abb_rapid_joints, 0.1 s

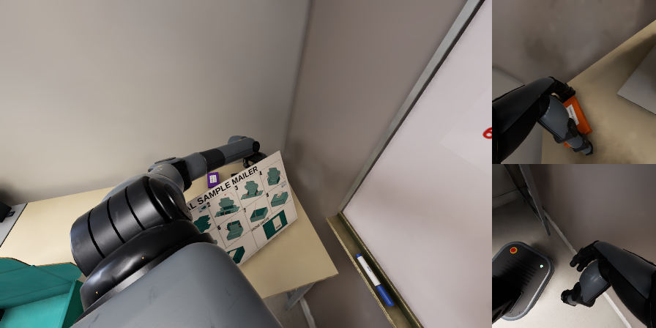R joints -35 24 -14 102 28 -56 9, 196 -286 726, -52 22 -83, 85 3 -53, 52, tips 17 12 124, 27 80 125, 6 81 125, -16 81 121. L joints 15 53 -19 65 80 -43 -37, 567 505 876, 0 0 -100, -94 34 1, 96, tips 17 11 122, 29 -105 124, 6 -106 124, -18 -106 121. Torso joints 818. Base. Head 50 45. Camera 102 62 1576, 45 54 -71, 77 -64 0
T_ROB_R: MoveAbsJ [-35.2,24.5,-14.5,102.0,28.2,-55.8,8.5], vmax, fine, tool0;
T_ROB_R: g_MoveTo 51.7;
T_ROB_R: Set_thumb [16.6,12.5,123.6];
T_ROB_R: Set_index [26.6,80.4,125.0];
T_ROB_R: Set_middle [5.6,80.9,124.5];
T_ROB_R: Set_ring [-15.6,80.9,120.9];
T_ROB_L: MoveAbsJ [15.0,53.1,-18.6,65.1,79.7,-43.3,-37.0], vmax, fine, tool0;
T_ROB_L: g_MoveTo 96.0;
T_ROB_L: Set_thumb [16.6,10.9,122.3];
T_ROB_L: Set_index [28.9,-104.6,124.0];
T_ROB_L: Set_middle [5.6,-105.7,124.5];
T_ROB_L: Set_ring [-17.9,-105.7,121.2];
Set_torso [818.3];
Set_base [0.0,0.0,0.0];
Set_head [50.0,45.1];

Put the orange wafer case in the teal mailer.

T_ROB_R: g_MoveTo 52.0;
T_ROB_R: Set_thumb [16.6,12.6,123.6];
T_ROB_R: Set_index [26.4,80.1,125.0];
T_ROB_R: Set_middle [5.6,80.5,124.5];
T_ROB_R: Set_ring [-15.4,80.5,120.9];
T_ROB_L: MoveAbsJ [15.0,53.0,-18.7,65.1,79.7,-43.3,-37.1], vmax, fine, tool0;
T_ROB_L: g_MoveTo 73.4;
T_ROB_L: Set_thumb [16.6,-6.1,123.4];
T_ROB_L: Set_index [27.9,-93.6,125.0];
T_ROB_L: Set_middle [5.6,-93.7,124.5];
T_ROB_L: Set_ring [-16.9,-93.7,121.2];
Set_base [0.2,0.0,0.0];
